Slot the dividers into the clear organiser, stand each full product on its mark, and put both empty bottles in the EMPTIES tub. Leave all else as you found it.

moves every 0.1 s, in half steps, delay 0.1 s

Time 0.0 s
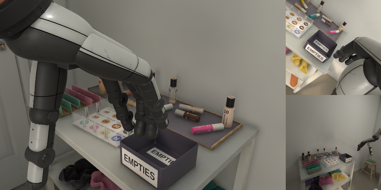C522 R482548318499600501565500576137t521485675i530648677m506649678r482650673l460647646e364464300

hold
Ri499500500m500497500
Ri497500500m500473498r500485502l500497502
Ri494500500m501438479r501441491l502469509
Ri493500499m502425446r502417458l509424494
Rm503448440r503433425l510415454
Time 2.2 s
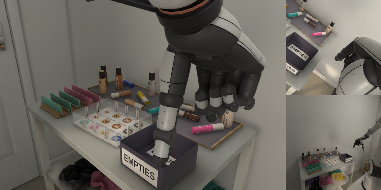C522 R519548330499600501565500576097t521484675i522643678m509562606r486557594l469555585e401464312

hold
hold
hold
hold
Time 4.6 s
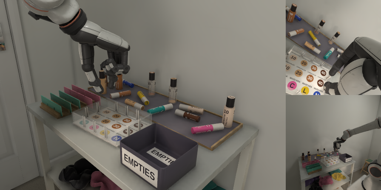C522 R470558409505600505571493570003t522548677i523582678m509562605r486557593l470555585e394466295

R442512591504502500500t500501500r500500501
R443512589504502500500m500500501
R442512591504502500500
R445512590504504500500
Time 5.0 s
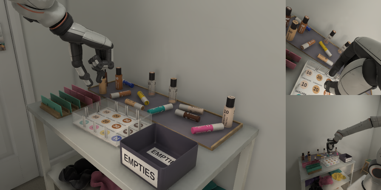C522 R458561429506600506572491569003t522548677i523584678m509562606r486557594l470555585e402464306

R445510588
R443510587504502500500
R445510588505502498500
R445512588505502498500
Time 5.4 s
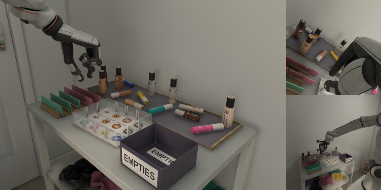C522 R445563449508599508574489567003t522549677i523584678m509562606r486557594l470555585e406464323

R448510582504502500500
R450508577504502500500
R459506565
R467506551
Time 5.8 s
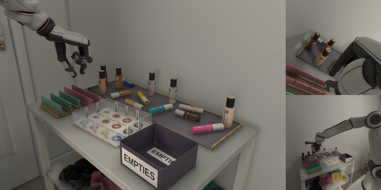C522 R435566467509599509575487565003t522549677i523584678m509562606r486557594l470555585e405468339

R480502535503500499500
R488500519
R495498507
hold
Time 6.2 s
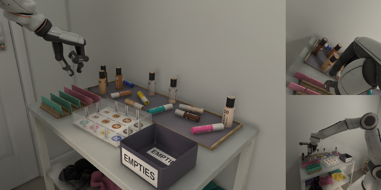C522 R431567472510599510575486565003t522549677i523584678m509562606r486557594l470555585e404470344

hold
hold
hold
hold
R500496494
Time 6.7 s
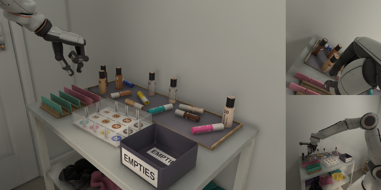C522 R431567472510599510575486565003t522549677i523584678m509562606r486557594l470555585e404470344

hold
hold
hold
R501502498
R501516498e499518502
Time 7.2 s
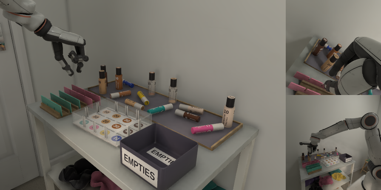C522 R431566472510599510575486565003t522549677i523584678m509562606r486557594l470555585e404470343

R501532498e500536500
R501544498e500544500
R501544498e499542502
R501540496e500540500
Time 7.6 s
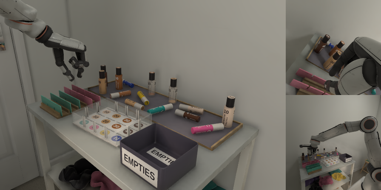C522 R431575472510599510575486565003t522549677i523584678m509562606r486557594l470555585e404478344

R501528496e499540497
R501512498
hold
hold
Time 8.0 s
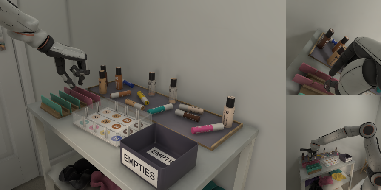C522 R432580472510599510575486565003t522549677i523584678m509562606r486557594l470555585e404483343

hold
hold
R499502493502502501500
R499508487
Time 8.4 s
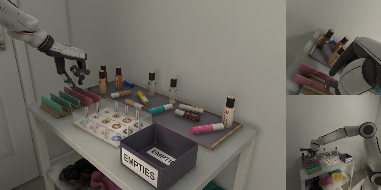C522 R431580472510599510575486565003t522549677i523584678m509562606r486557594l470555585e404483343

R499516482
R498524478
R498528484
R499528491
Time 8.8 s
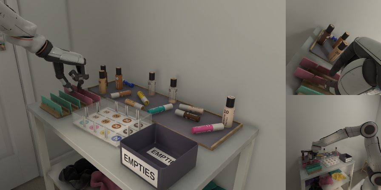C522 R431585468510599511575485564003t522549677i523584678m509562606r486557594l470555585e404482342

R500522496499502502500
R500514496
R501506498500500500500
hold
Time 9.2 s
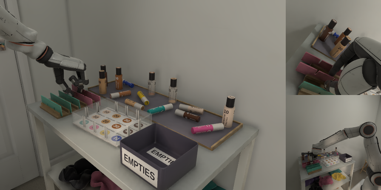C522 R431589468509599510576486564003t522549677i523584678m509562606r486557594l470555585e404483344

R501498498
Rt500503500i500499500
Rt499505500i500497501
hold
Rt500505500i501495500
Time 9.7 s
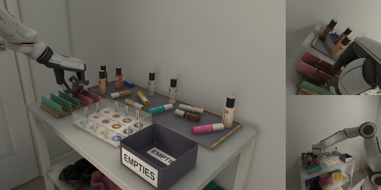C522 R431589468509599510576486564000t521553677i523582679m509562606r486557594l470555585e404483344

Rt500504500i501493500
Rt500504500
Rt500502500
Rt501513495i502486494m500500498r500500498l500501498
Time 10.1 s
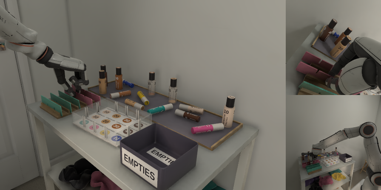C522 R431589468509599510576486564000t521556677i523577679m509562605r486557594l470555585e404483344

Rt503528488i505472487m500499495r500500496l501500496
Rt505538482i508463480r500500496l501500496
Rm500500495r500500496l501501496
R501496498i507463481m500500495r500500496l501501496
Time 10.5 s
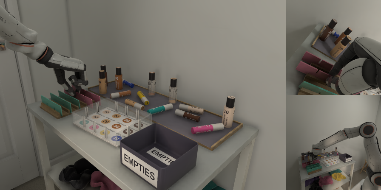C522 R431589468509599510576486564000t521558676i523575678m509561599r486557589l470556580e404483344

R501488498r500501496
R501478498m500500496r500501496l500501497
R501464498m500500496r500501496l500501497
R502450494m500500496r500501496l500501497
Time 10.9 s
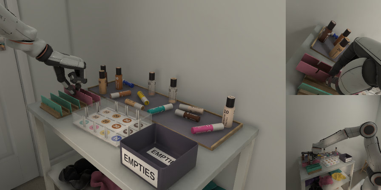C522 R431585468509599511576486564000t521558676i524575678m509562594r486558584l470557576e404482342

R509446482m500501496r499501496l500501497
R521448470498498499500
R535462450m500502498r499502498l500501498
R546476434499498497500
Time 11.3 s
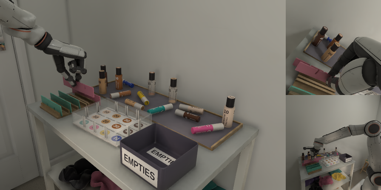C522 R435575462510599510575486565000t521558676i524575678m509563590r486559580l469559573e405480333

R552486424499498497500
R556488419497496497500m500500499r500502499
R558492415
R558492414496498499500
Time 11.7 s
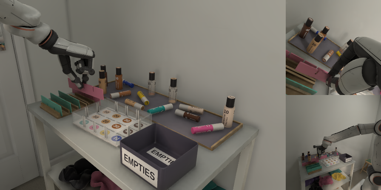C522 R447572444511599510573485567000t521558676i524575678m509564589r486561579l469559572e405477316

R558494415496498499500
R559494418495498496500
R555498423495498496500
R550502429497498497500
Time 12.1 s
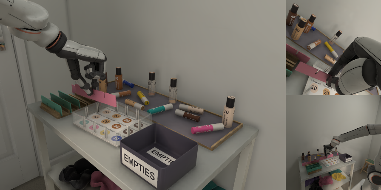C522 R461572425513599508571485569000t521558676i524575678m509564589r486561579l469559572e401478302

R542508439
R532512452497500497500
R520516471
R510514487498500499500
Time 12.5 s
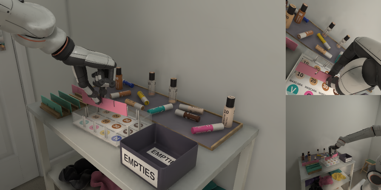C522 R466575416514599507570485570000t521558676i524575678m509564589r486561579l469559572e397478297

R504508495
hold
hold
hold
hold
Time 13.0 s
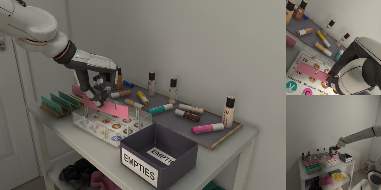C522 R467575416514599507570485570000t521558676i524575678m509564589r486561579l469559572e397478297

hold
R499500502
hold
hold
R501498498
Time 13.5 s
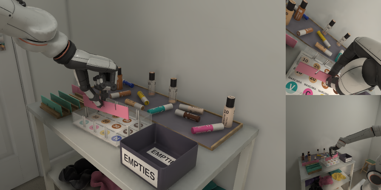C522 R467575416514599507570485570000t521558676i524575678m509564589r486561579l469559572e398478298

Rt506536483
hold
R501500503498502499500
R502504505498504499500
R502510505498504499500
R501518503
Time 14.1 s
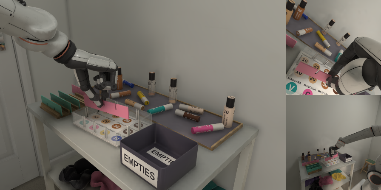C522 R467577417515599505572486568000t521558676i524575678m509564589r486561579l469559572e399478300

R499516502499502497500
R497510501501502498500
R497506501502500501500
R499508502502500505500
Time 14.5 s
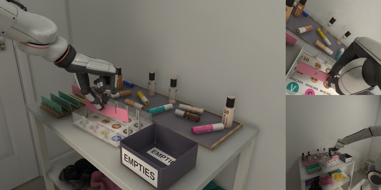C522 R467579417516599505572485567000t522558676i524575678m509564589r486561579l469559572e400478301

R501510498505500509500
R504512495508500507500
R504516495507500505500
R501522496
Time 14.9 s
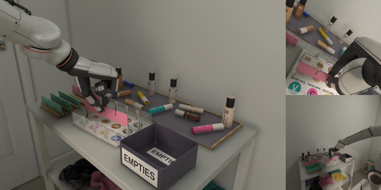C522 R467582417511599509573486567000t521558676i524575678m509564589r486561579l469559572e399478302

R501526498
R500528500
R501526498
R501520498
